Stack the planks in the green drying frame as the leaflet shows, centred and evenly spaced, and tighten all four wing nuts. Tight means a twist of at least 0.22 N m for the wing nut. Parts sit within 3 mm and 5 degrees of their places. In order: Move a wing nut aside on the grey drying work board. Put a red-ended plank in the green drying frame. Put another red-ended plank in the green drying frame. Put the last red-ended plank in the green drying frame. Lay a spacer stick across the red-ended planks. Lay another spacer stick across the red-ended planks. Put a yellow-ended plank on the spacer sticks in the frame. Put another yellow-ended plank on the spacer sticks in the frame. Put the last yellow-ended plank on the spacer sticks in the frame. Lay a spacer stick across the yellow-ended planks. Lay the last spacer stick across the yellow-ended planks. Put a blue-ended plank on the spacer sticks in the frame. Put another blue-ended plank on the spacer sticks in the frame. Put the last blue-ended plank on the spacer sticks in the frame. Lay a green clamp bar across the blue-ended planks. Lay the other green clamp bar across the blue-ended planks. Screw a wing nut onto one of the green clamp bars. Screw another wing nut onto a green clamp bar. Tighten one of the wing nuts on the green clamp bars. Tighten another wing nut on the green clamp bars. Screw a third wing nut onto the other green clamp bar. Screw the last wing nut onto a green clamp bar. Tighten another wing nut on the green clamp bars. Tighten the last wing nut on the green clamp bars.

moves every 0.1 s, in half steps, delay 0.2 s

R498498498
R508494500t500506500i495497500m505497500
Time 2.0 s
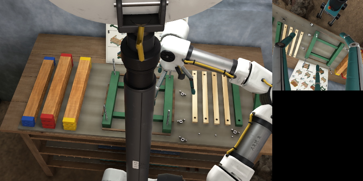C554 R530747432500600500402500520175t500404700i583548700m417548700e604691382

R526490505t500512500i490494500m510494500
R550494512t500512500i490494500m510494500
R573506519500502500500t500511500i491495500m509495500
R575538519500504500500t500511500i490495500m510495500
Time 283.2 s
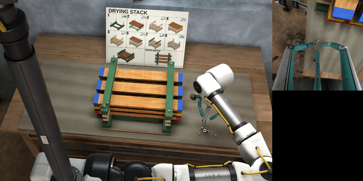C554 R575798426499600500547501588030t500479699i518511699m481511699e593731336

R500546498
R498524500
R496510497500502500500
hold
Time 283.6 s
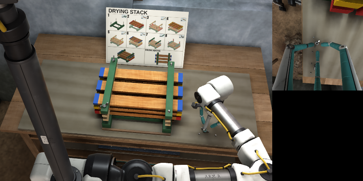C554 R577812426500600500550500587030t500479699i518511699m481511699e593733335

R498496498
hold
hold
hold
R494504497500504500500
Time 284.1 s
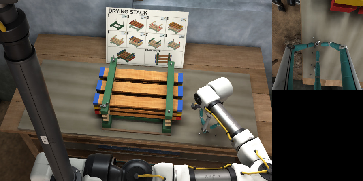C554 R577813426500600500551500586030t500479699i518511699m481511699e593733335

R491510495500508500500
R491520493500510500500
R493524495500510500500
R496524497
R496520497
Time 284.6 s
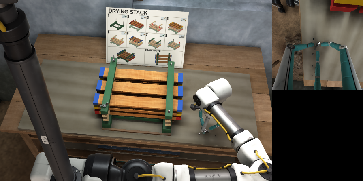C554 R576815425500600500554500584030t500479699i518511699m481511699e593734335

hold
hold
hold
R498498500t500502500i499499500m502499500
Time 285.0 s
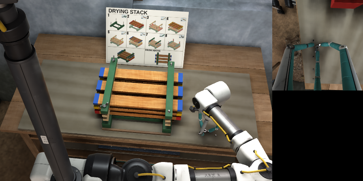C554 R576819425499600500556501583030t500479699i518511699m481511699e593734335

Rt500504500i497498500m504498500
Rt500504500
Rt500504500i497498500m504498500
Rt500504500i497498500m504498500
Rt500504500i497498500m504498500
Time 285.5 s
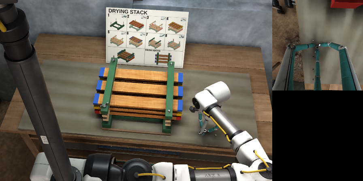C554 R576820425499600500556500583023t500482699i516509699m484509699e593734335

Rt500504500i497498500m504498500
Rt500499500i497498500m504498500
Rt500499500i496498500m504497500
Ri501501500m504497500
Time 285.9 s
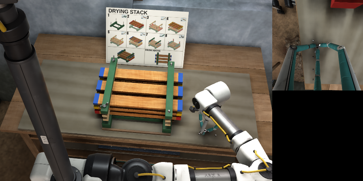C554 R576820425499600500556500583015t500486700i513507699m488507699e593734335

Rt500503499i499500499m502498499
Rt500508498i493496498m507496497
Rt500509497i490494496m509495495
Rt500506498i492495497m507495497
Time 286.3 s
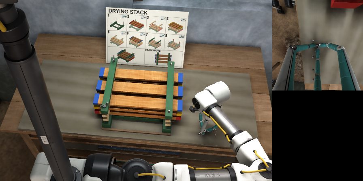C554 R576820425499600500556500583014t500485700i512507699m491506700e593734335

Rt500506498i490494496m508495496
hold
hold
R498484498m508496497
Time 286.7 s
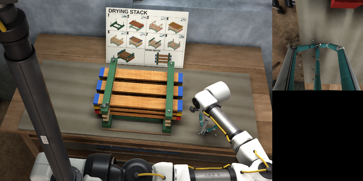C554 R576820425499600500556500583011t500487699i511507699m492505699e593734335

R498468498
R496444497
R494424497
R492402499
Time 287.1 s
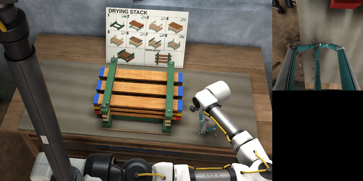C554 R576818425500600500556500583011t500487699i511507699m492505699e593734335

R488386500
R482376502
R474374501t500507498m509497497
R462378501t500508497i488493495m510496496
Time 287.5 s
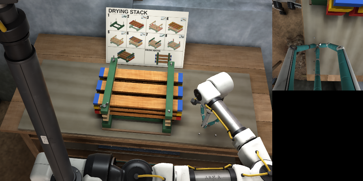C554 R575802425499600500556500583011t500487699i511507699m492505699e593733334

R449384503t500509497i488492495m511495496
R429400505t500509497i486491495m512494496
R412418507i486491494
R394446508
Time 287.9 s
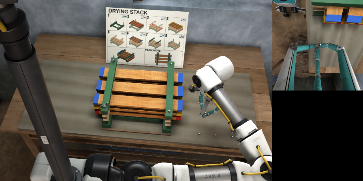C554 R570781426500600501556500583010t500488699i511507699m492505699e593729339

R386470509e488452545
R388488509e489450541
R398494509
R413500505
